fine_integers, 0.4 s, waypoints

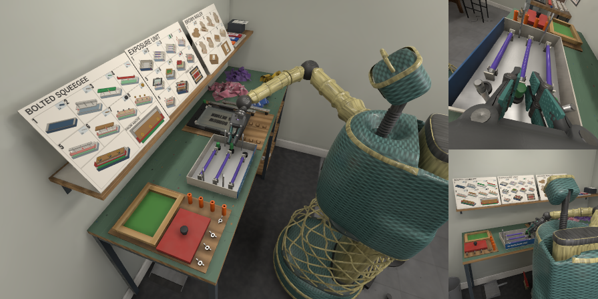R 668 29 90, -13 81 -57, 99 15 0, 20. Camera 243 929 937, 34 -65 -68, -88 -48 2
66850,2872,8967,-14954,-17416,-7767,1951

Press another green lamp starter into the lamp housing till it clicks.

66941,2774,8308,-15009,-17469,-7710,0
